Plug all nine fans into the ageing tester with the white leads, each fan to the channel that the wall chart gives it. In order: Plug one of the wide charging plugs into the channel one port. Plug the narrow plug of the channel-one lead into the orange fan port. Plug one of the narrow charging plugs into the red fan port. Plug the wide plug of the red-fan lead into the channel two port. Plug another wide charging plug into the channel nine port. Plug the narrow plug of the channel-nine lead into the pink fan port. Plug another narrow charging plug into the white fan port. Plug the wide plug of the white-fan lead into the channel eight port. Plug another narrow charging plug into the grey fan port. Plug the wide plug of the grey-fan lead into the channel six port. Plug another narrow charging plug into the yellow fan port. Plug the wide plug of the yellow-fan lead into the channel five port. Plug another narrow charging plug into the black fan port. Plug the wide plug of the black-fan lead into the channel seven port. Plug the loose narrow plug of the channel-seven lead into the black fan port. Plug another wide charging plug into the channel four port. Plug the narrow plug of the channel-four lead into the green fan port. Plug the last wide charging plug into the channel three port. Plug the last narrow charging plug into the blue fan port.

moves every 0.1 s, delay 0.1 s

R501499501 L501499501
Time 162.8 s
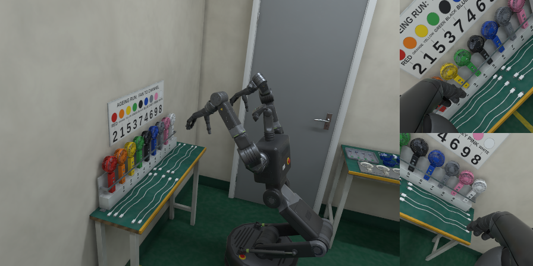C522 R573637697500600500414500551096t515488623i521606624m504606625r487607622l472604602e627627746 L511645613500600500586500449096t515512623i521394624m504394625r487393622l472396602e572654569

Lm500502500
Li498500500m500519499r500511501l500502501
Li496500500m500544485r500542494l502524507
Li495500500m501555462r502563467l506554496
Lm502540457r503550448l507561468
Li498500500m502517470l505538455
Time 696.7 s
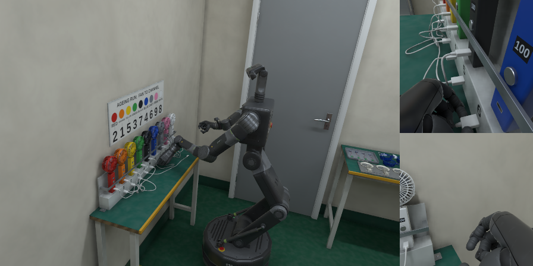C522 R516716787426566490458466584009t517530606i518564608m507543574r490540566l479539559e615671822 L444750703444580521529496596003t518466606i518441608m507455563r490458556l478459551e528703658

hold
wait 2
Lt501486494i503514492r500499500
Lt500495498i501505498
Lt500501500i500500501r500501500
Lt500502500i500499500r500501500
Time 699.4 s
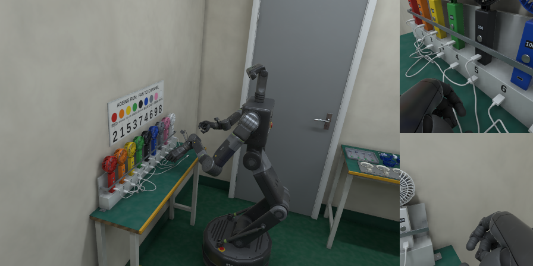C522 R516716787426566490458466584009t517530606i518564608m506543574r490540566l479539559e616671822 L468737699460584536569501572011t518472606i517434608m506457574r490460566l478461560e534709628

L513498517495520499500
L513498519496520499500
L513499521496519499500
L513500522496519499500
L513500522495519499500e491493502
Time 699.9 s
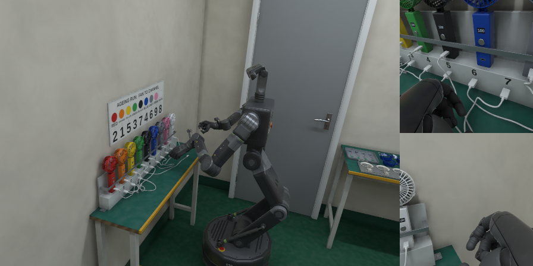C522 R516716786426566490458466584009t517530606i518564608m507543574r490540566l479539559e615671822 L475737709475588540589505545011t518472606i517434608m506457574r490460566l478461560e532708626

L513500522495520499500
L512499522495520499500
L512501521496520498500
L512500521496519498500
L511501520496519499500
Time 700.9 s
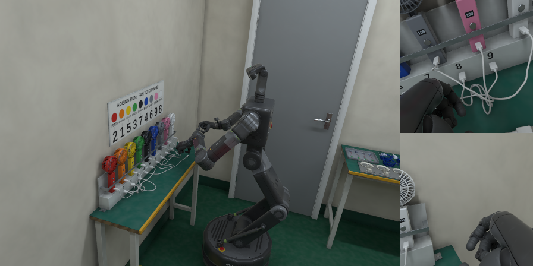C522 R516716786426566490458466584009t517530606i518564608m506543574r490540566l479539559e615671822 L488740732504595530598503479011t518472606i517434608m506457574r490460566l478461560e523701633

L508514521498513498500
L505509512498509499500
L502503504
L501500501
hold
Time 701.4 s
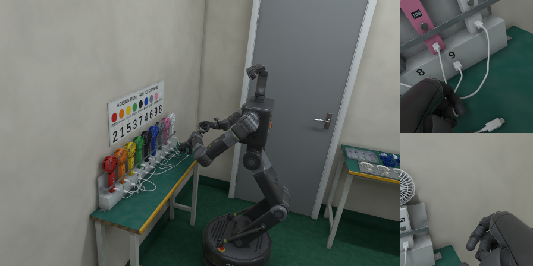C522 R516716787426566490458466584009t517530606i518564608m507543574r490540566l479539559e615671822 L492747741511596525591500459011t518472606i517434608m506457574r490460566l478461560e521700640

hold
L501502501502500499500
L502504503505500498500
L504508506509500497500
L504511508511500495500
L505513509512499495500
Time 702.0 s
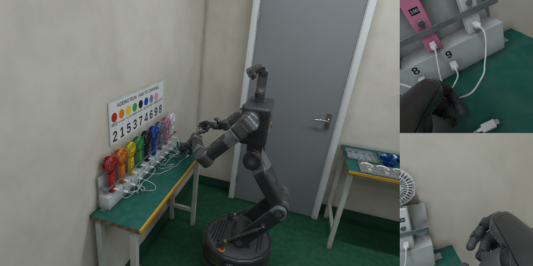C522 R516716787426566490458466584009t517530606i518564608m506543574r490540566l479539559e615671822 L493749743514594530591500459011t518472606i517434608m506457574r490460566l478461560e523701640

L504511508511499495500
L503509505507500497500
L501507503504500499500e501502501
L501508502
L501509501
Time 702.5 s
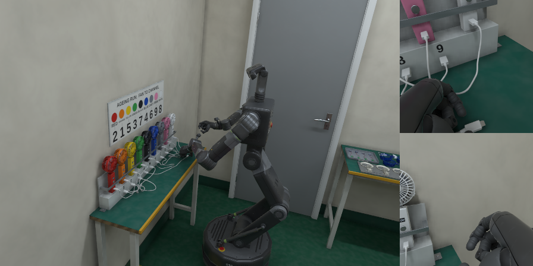C522 R516716787426566490458466584009t517530606i518564608m506543574r490540566l479539559e615671822 L495754748520588544591500459011t518472606i517434608m506457574r490460566l478461560e527705639

L502508501
L501507500
hold
L501502499
Lt499501501
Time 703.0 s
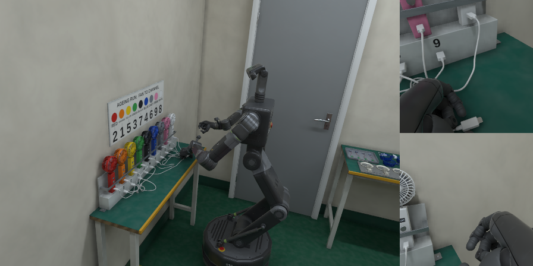C522 R516716786426566490458466584009t517530606i518564608m507543574r490540566l479539559e615671822 L495757748519587545591500459011t518472606i517434607m506457574r490460566l478461560e527706640

hold
Li500499501
Lt499496501i500504501
hold
Lt500496500i501505500
L500503499t500497500i501505500
Li501505500
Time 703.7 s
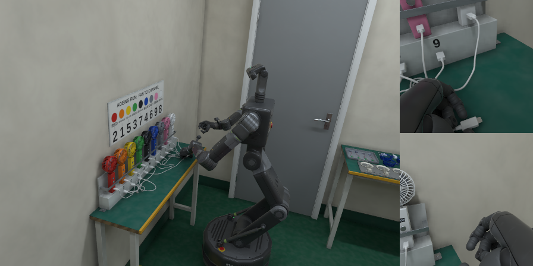C522 R516716787426566490458466584009t517530606i518564608m507543574r490540566l479539559e615671822 L495757748519587545591500459006t518468606i518438608m506457574r490460566l478461560e528706640

Lt499498500i500505500
Lt499498500i500505500
Lt499499500i499500500
Lt500498499i501503499m500500499l501500499
Lt500495497i501506497m501500497r500500497l501499497
Lt500493497i501508497
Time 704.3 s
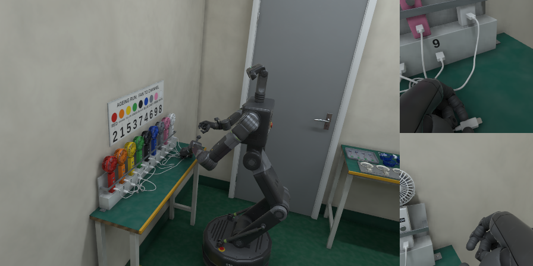C522 R516716787426566490458466584009t517530606i518564608m506543574r490540566l479539559e615671822 L495757749519587545591500459002t518467606i518442608m506457574r490460566l478461559e528706641

Lm500500497r500500497l501500497
Lm500500497r500500497l500500498
Lm500500497l500500498
L501500498m500500497r500500497l500500498
L501495498
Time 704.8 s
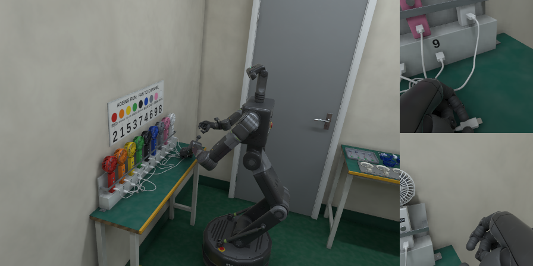C522 R516716787426566490458466584009t517530606i518564608m507543574r490540566l479539559e615671822 L495757749519587545591501459001t518466606i518443608m507457569r490460561l479460555e528706641

L500488498t501493497i502508496m500500497r500499497l500499498
L499482499t500494497i501507496m500500497l500499498
L499477496500496500500t500496498i501505497m500500497r500499498
L499472493500491500500t500497499i500504498m500499499r500499499l500499499
L498465489500486500500i501504498l500499500e501500496
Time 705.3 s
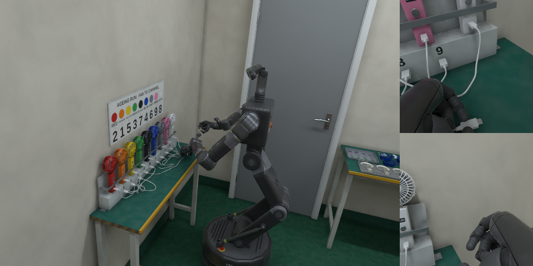C522 R516716787426566490458466584009t517530606i518564608m507543574r490540566l479539559e615671822 L495751748519588545592500461001t518466606i518443608m507457564r490459558l478460552e527705639

L496459487500483500500t500496498i501505497m500499501e500499498
L493458484500481500500t500495498m500499500e499499500
L491465482500480500500t500494497i501506496r499499499l500500499
L489474482500480501500i501507496m500500499
L488484484500480501500t501493497m500500499
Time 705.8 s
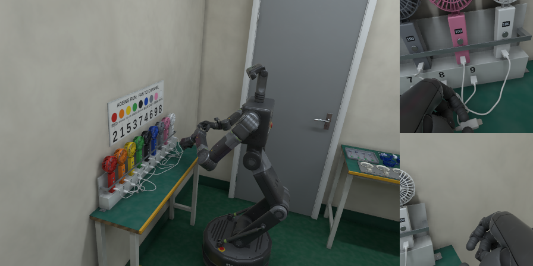C522 R516716786426566490458466584009t517530606i518564608m506543574r490540566l479539559e615671822 L491732740503587548600500493002t517466606i518443608m507455564r490458557l478459552e527706638

L488491484500480500500i502508496
L487496483500480500500m500500499
L485497483500480501500i501507496r500499499e503502507
L484499482499480501500
L483499481499480501500t500495498i500505497
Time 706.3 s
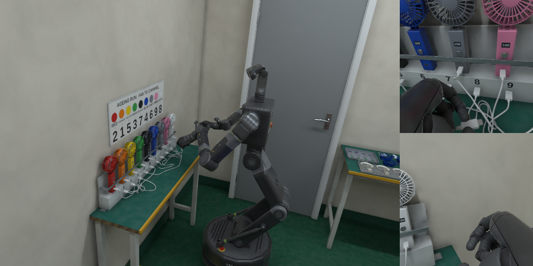C522 R516716787426566490458466584009t517530606i518564608m506543574r490540566l479539559e615671822 L485728733487587547597501524002t518466607i519443609m507455563r489457556l478459551e530707641

L484500482500480500500t500497498i501504498m500500501r500500501
L484499482500480500500m500500502r500501501l501500501
L484500481500480500500r500501502l501500502
L484499482500480501500m500500502e499499510
L484500482500480501500e498497511
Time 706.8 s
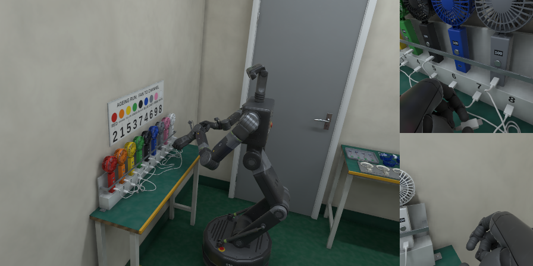C522 R516716787426566490458466584009t517530606i518564608m506543574r490540566l479539559e615671822 L476728724472587540583502556002t518466606i519443609m507455564r490458557l478459552e531708646

L484499482500481501500
L484499482500481500500
L484500483500480500500
L484500485500480501500
L485501486499482501500
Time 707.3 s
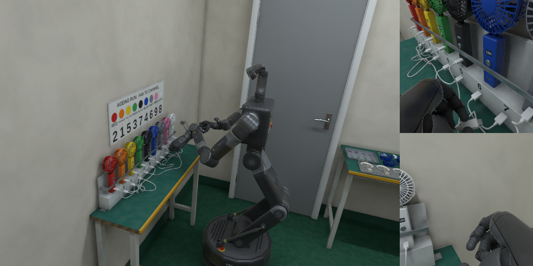C522 R516716787426566490458466584009t517530606i518564608m506543574r490540566l479539559e615671822 L467728715459587528559502581002t518466606i519443609m507455566r490458558l478459553e530707651

L484502486499484500500
L481504486500485500500
L478508487500486500500
L478509489500488501500
L482508493500491501500t501496498
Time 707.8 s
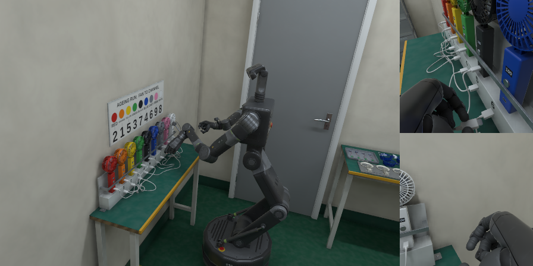C522 R516716787426566490458466584009t517530606i518564608m506543574r490540566l479539559e615671822 L458731708453587514534503594002t518466606i519443609m507455566r490458558l478459553e529704659

L489505495500494500500i501505497
Li500504498
hold
hold
hold
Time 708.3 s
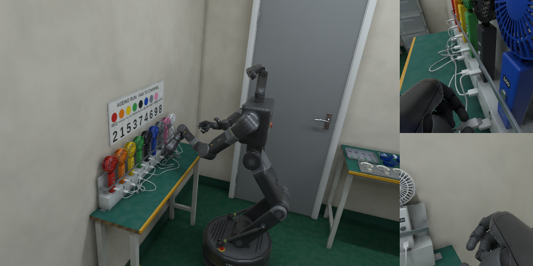C522 R516716787426566490458466584009t517530606i518564608m507543574r490540566l479539559e615671822 L452733706452587510525503597002t518466606i518443609m507455566r490458558l478459553e527701662

L496499499501501501500i501505497r500500501l500501501
L491499500t500493497i501508496l500501500
L486499501501502502500t500490495i502510494m500500499r500500499l500500499e493494500
L485499502502503502500m500500498r500500498e492493500
L487500500r500499498l500499498
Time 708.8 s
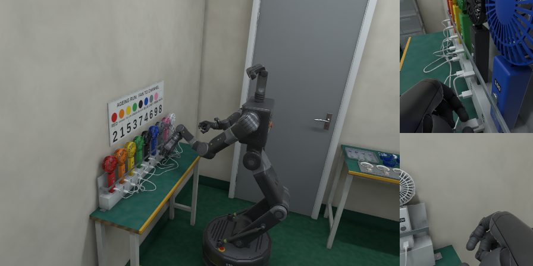C522 R516716787426566490458466584009t517530606i518564608m507543574r490540566l479539559e615671822 L448733707450586512527502596002t518466606i518443609m507455565r490458558l478459553e526700662

L491499501t501490495m500500498r500499498
L496499500500501500500
hold
hold
hold
hold
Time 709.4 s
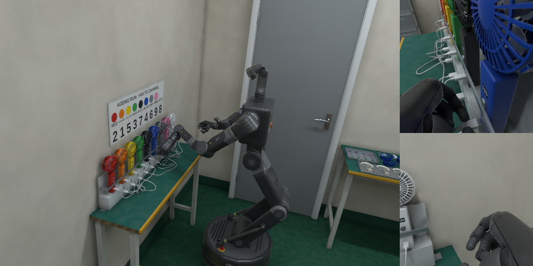C522 R516716787426566490458466584009t517530606i518564608m507543574r490540566l479539559e615671822 L445734707450586514529502596002t518466606i518443609m507455563r490457556l478458551e524698663

L499498500
L498498500
L497498500
L497498500
L498498500
Lt502488494i503512493
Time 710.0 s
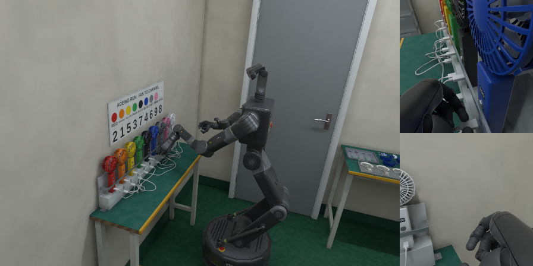C522 R516716787426566490458466584009t517530606i518564608m507543574r490540566l479539559e615671822 L444733708450586513529502596002t517466606i518443609m507455563r490457556l478458551e524697663

Lt502486492i503514491
Lt502484491i503516490
Lt502482490i503517488
Lt503480489i504519487
Lt504480488i504520486
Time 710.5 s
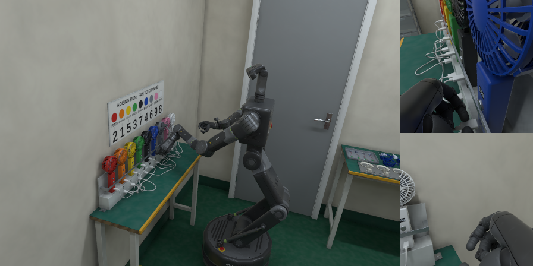C522 R516716786426566490458466584009t517530606i518564608m506543574r490540566l479539559e615671822 L444733707450586514529502596001t517466606i519443609m507455563r490457556l478458551e524697664

hold
hold
hold
L498499500502498500500
L497498500503496500500
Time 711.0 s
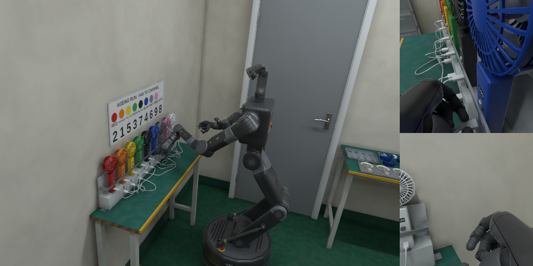C522 R516716787426566490458466584009t517530606i518564608m506543574r490540566l479539559e615671822 L444733708450586514529502596002t517466607i518443609m507455563r490457556l478458551e524697664

L496498501503496500500
L495498501503496499500e494491505
L494498502503496499500e492490504
L493498502503496500500e493490504
hold
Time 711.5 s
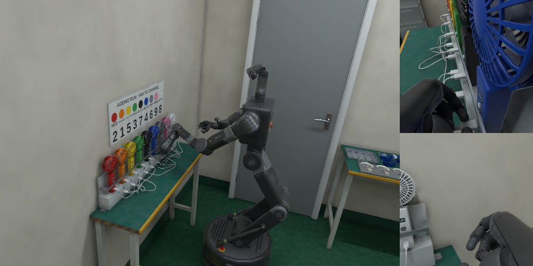C522 R516716786426566490458466584009t517530606i518564608m506543574r490540566l479539559e615671822 L443733708450586514522497598002t516466606i518443609m507455563r490457556l478458551e522695665

hold
hold
hold
hold
hold
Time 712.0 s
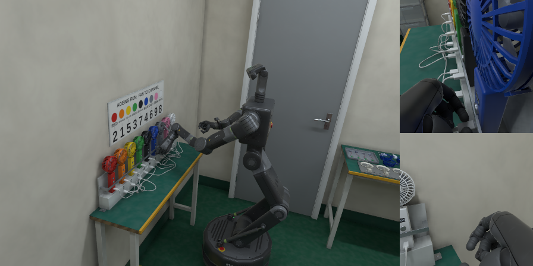C522 R516716786426566490458466584009t517530606i518564608m506543574r490540566l479539559e615671822 L442733708450585514520496598001t516466606i518443609m507455563r490457556l478458551e521694666

L496499501501499500500
L494499501502497501500e496493504
L492498502503496502500e494491504
L491498502503497503500e494491504
L492499502502498502500e496494503
Le498495503
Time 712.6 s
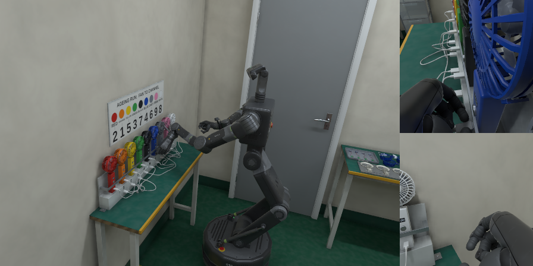C522 R516716786426566490458466584009t517530606i518564608m507543574r490540566l479539559e615671822 L442733709447584514516494598001t515466606i518443609m507455563r490457556l478458551e520692667

hold
hold
L496499500
L497499500501501500500t505484492i504516490
L498499499501504500500t501494497i501506497
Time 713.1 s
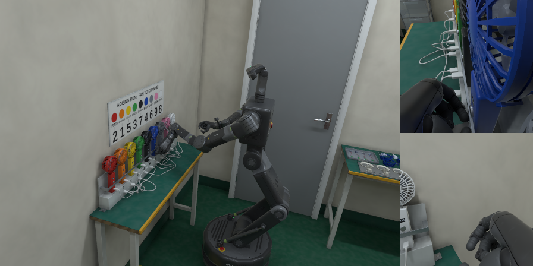C522 R516716786426566490458466584009t517530606i518564608m506543574r490540566l479539559e615671822 L441733709447583514516493599001t516466606i518443609m507455563r490457556l478458551e519691667

L499499499500507500500t500501500i500499500
L499499499500506500500t500502500i500498500
L500500499t500503500i500498500
L503501499499502501500t500503500i500497500
L505502499498502502500t500504500i499493500m500500502r500501501l500501501
